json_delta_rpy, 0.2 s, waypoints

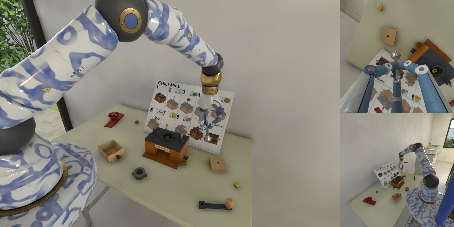R 560 -296 189, 6 -6 -100, -19 98 -7, 6, tips 0 -11 146, 10 5 146, -10 5 146. Base. Camera 7 -428 530, 77 43 -47, 50 -86 3

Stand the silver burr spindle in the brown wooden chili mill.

{"arm": {"position": {"x": -5.2, "y": 36.8, "z": 11.7}, "rotation": {"roll": 2.5, "pitch": 0.1, "yaw": -5.0}, "grip": 0.00, "thumb": {"thumb_x": 0.0, "thumb_y": 9.6, "thumb_z": -4.9}, "index": {"index_x": -12.2, "index_y": -7.3, "index_z": -7.9}, "middle": {"middle_x": 13.7, "middle_y": -6.5, "middle_z": -8.0}}, "base": {"forward": 0.0, "left": -0.1, "turn_left": 0.0}}
